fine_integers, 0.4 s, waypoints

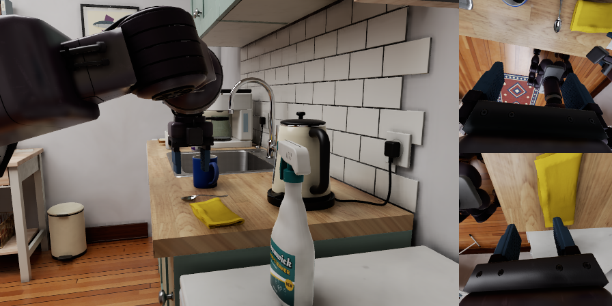R 615 68 1035, 0 -1 -100, 99 11 0, 54. L 587 277 1185, 0 0 -100, 0 -100 0, 94. Camera 515 -726 1200, 23 96 -17, 97 -23 0
61456,6781,103480,20904,23409,-136,5383,58689,27682,118548,31411,19,-3,9400

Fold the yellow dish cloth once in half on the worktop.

61462,6786,103762,20902,23419,-187,5383,58671,27671,118529,31413,19,-3,9400
